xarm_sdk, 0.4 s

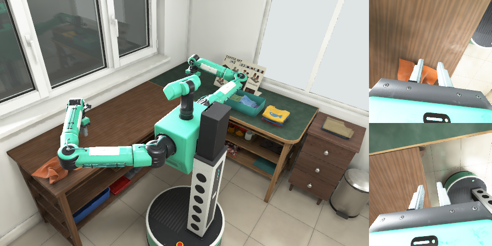R 368 -612 964, 0 0 -100, -100 6 0, 30. L 621 255 921, -1 0 -100, -100 -2 1, 31. Base. Camera -531 1015 1963, 40 -69 -60, -84 -54 5
right.set_servo_cartesian([368.2, -611.8, 963.9, 179.9, -0.3, -93.4])
right.set_gripper_position(230)
left.set_servo_cartesian([620.9, 254.7, 920.8, 179.2, -0.2, -88.7])
left.set_gripper_position(243)
base.move(0.0, 0.0, 0.0)

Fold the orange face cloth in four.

right.set_servo_cartesian([422.4, -541.0, 957.4, 180.3, -0.2, -92.8])
left.set_servo_cartesian([626.7, 261.3, 914.9, 179.1, -0.1, -87.2])
base.move(0.1, 0.0, 0.0)
